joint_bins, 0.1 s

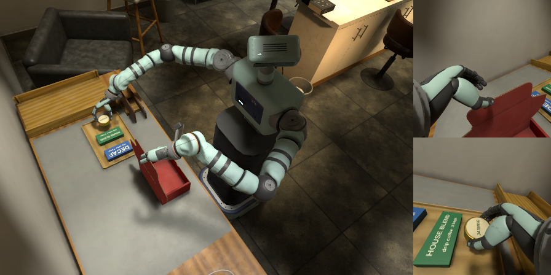R joints 58 69 -57 65 101 -35 45, 658 -422 68, 19 46 -87, 92 -38 0, 51, tips 13 9 105, 18 73 106, 3 72 105. L joints 85 48 -49 95 78 -73 94, 623 34 310, 15 -53 -83, -99 0 -17, 29, tips 13 -19 105, 18 -60 105, 4 -60 105. Torso joints 220. Base. Camera 821 569 1210, -39 -45 -81, -83 56 9

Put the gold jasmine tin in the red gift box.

132 134 121 145 122 131 138 113 128 128 128 128 128 128 128 128 128 128 128 128 128 128 128 128 92 128 128 128 128 128 128 128 128 128 128 128 128 128
